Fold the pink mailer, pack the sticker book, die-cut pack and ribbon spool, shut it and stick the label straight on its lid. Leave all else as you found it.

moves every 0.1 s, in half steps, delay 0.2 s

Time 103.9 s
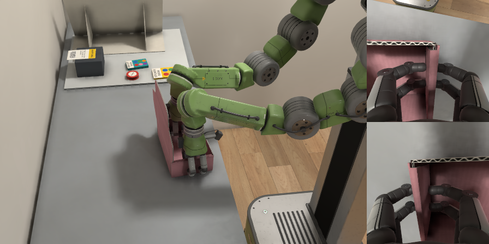C539 R494743539493598519522520404006t519487627i518508623m482509623r482487626e566695561 L508743489502600492524492403006t518512627i518490626m482490626r482512627e583690488

R504502500502500498500t499507495i500492497m500492497r500513493 Li501515489m502515491r502482489
Rt500504498i500497499m500496500r500508496 Li501515489m502515491r502482489
R504502500t500502498i500498499m500498499r500504498 Li501515489m502515491r502482489
R504500500t501500500i500499500m500499500r500501500 Li501515489m502515491r502482489
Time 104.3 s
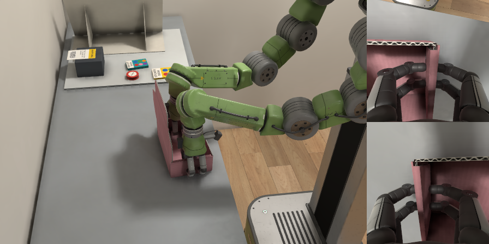C539 R494742539495598519522520404006t519487629i518509626m482509625r482488628e565694561 L508743488502600492524492403006t518512627i518490626m482490626r482512627e583690488

R504488500t500499500i500500499m500500499r500499500 Li501515489m502515491r502482489
R504468500t500500499m500499500r500501500 Li501515489m502515491r502482489
R502452498t500500499i500500499m500500499r500500499 Li501515489m502515491r502482489
R502448500t500500499 Li501515489m502514491r502482488
R502446500t500496500i500503500m500504500r500497499 L495504510500494498500i502515489m502514491r502482488
